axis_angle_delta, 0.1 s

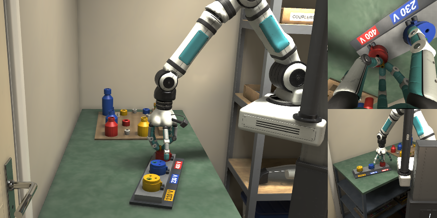R 405 346 83, 4 1 -100, 87 48 4, 9, tips 0 -12 145, 90 -29 145, 8 10 145, -8 11 146, -90 -29 144. Base. Camera -265 1391 581, 51 -81 -27, -84 -55 4

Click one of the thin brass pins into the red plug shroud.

position: 0.0 0.0 -0.1; gripper: 1.5; thumb: 0.0 -0.2 -0.1; index: 0.2 0.0 -0.1; middle: 0.2 0.3 0.0; ring: -0.2 0.3 0.0; little: -0.2 0.0 -0.1
base: 0.0 0.0 0.0
